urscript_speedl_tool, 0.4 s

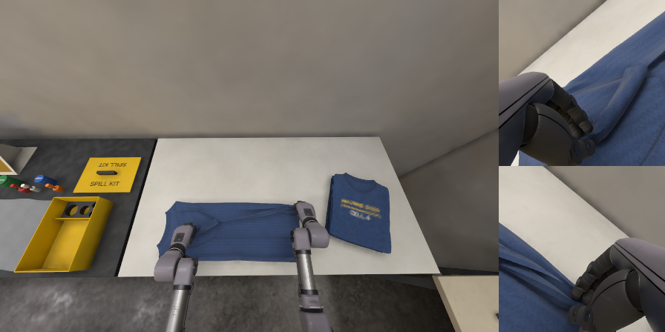R 240 860 177, 0 99 15, -1 -15 99, 9, tips 15 37 124, 22 60 126, 5 62 125, -12 64 123, -31 63 111. L -266 851 70, 0 99 11, 1 11 -99, 9, tips 15 -37 124, 22 -60 126, 5 -62 125, -12 -64 123, -32 -65 111. Base. Head 0 63. Camera 885, 0 89 45, 100 0 0

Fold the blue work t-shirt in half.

speedl(in_tool([0.000, -0.016, -0.001, 0.12, 0.00, 0.00]), a=5) # right
rq_move(143) # right
set_thumb([0.000, -0.003, -0.001]) # right
set_index([0.001, 0.009, -0.002]) # right
set_middle([0.000, 0.020, 0.001]) # right
set_ring([0.000, 0.000, 0.000]) # right
set_little([-0.001, 0.012, -0.002]) # right
speedl(in_tool([0.002, 0.018, -0.001, -0.11, 0.00, 0.00]), a=5) # left
rq_move(143) # left
set_thumb([0.000, 0.004, -0.002]) # left
set_index([0.001, -0.005, 0.001]) # left
set_middle([0.000, -0.013, -0.002]) # left
set_ring([0.000, 0.000, 0.000]) # left
set_little([-0.001, -0.006, -0.001]) # left
set_base([0.000, 0.000, 0.000])
set_head([0.00, 0.00])
